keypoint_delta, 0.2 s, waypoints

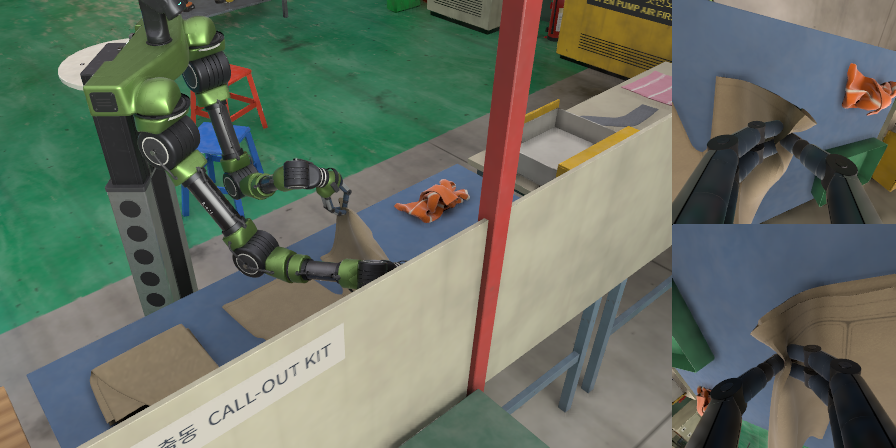R 156 1246 1320, 24 91 34, -78 39 -49, 0, tips 0 -7 146, 12 10 146, -12 10 146. L -24 1171 1655, 36 92 18, 73 -40 55, 0, tips 0 3 143, 12 -9 145, -12 -10 146. Base. Camera 1367, -2 60 80, 100 4 0

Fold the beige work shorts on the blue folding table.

R500500500t500534475i500474486m500474486 L500500500t500472480i500524488m500525487 B492492503
